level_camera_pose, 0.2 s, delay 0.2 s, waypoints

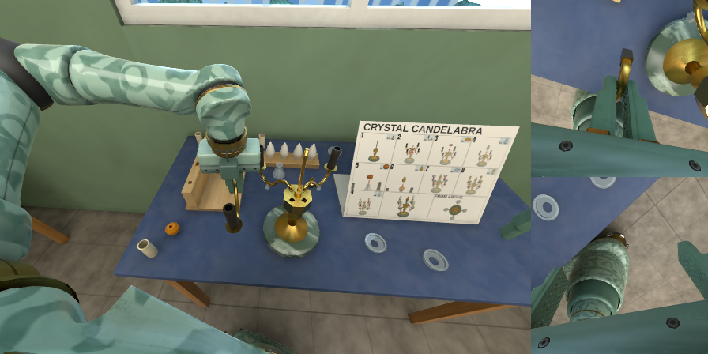R 436 285 110, 0 100 0, 84 0 -54, 110. L -67 346 281, -1 100 2, 100 1 5, 8. Base. Head 21 48. Camera 565, 0 74 67, 100 0 0
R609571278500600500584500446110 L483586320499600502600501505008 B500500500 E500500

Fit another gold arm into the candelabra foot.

R609571277500600500585500447110 L505580315500600500583500445000
